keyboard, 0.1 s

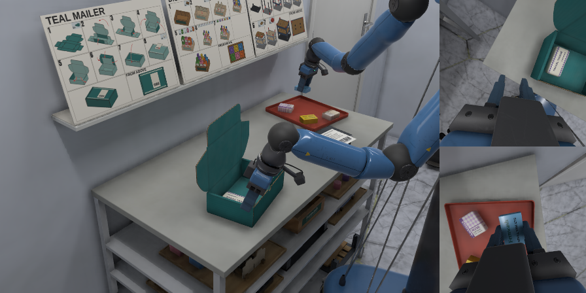R 410 747 1978, -17 97 17, 66 -2 75, 42. L 81 685 945, -33 94 12, 34 0 94, 34. Base. Camera 840, 0 48 88, 100 0 0

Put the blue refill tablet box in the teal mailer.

R> a8 r7 s22 x10
